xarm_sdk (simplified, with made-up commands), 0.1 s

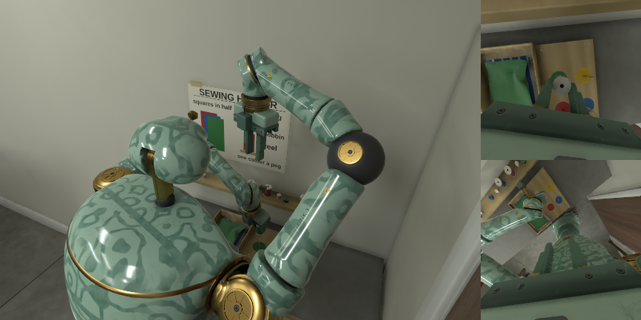R 315 -18 1354, 0 0 -100, -13 -99 0, 30. L 466 72 925, 34 0 -94, -4 -100 -1, 30. Base. Camera -196 -446 1749, 62 58 -53, 68 -73 1
right.set_servo_cartesian([315.3, -18.3, 1353.5, 180.0, -0.1, -7.6])
right.set_gripper_position(233)
left.set_servo_cartesian([466.4, 72.5, 924.7, -179.4, -19.9, -2.3])
left.set_gripper_position(233)
base.move(0.0, 0.0, 0.0)

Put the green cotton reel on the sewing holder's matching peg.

right.set_servo_cartesian([315.5, -18.2, 1353.7, 180.0, -0.1, -7.6])
left.set_servo_cartesian([465.5, 71.1, 917.4, -179.5, -20.0, -2.3])
left.set_gripper_position(204)
base.move(0.1, 0.0, 0.0)
